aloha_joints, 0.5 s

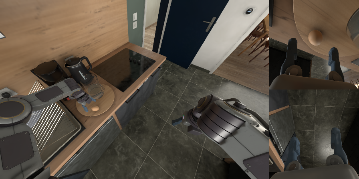R joints 149 10 41 91 56 -57 -17, 402 -137 279, 0 0 -100, 0 -100 0, 72. L joints 132 50 16 82 51 -37 25, 389 433 93, 0 -13 -99, 100 -3 0, 72. Torso joints 639. Base. Camera 229 27 683, 55 22 -80, 36 -93 0
[2.310, 0.877, 0.285, 1.430, 0.895, -0.647, 0.428, 1.00, 2.607, 0.173, 0.722, 1.593, 0.973, -1.000, -0.293, 1.00, 0.639, 0.000, 0.000, 0.000]

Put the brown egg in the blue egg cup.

[2.345, 1.023, 0.344, 1.400, 0.923, -0.686, 0.654, 1.00, 2.607, 0.172, 0.722, 1.593, 0.973, -1.000, -0.293, 1.00, 0.639, 0.000, 0.000, 0.000]
